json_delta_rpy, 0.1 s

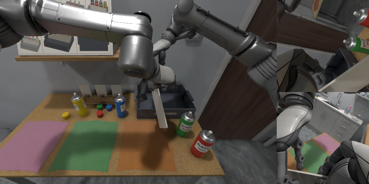R 581 -67 297, -19 0 -98, -28 96 6, 0, tips 17 41 133, 23 57 135, 6 56 135, -11 55 131. L 519 -83 266, 56 10 -83, -19 98 -2, 32, tips 15 -28 134, 24 -75 135, 6 -76 136, -11 -75 131. Base. Head 0 38. Camera 143 -1 545, 78 0 -62, 0 -100 0

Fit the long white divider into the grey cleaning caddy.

{"left": {"grip": 0.25, "thumb": {"thumb_x": -0.4, "thumb_y": 9.9, "thumb_z": 1.7}, "index": {"index_x": 0.1, "index_y": -3.0, "index_z": 0.5}, "middle": {"middle_x": 0.0, "middle_y": -1.1, "middle_z": 0.8}}}
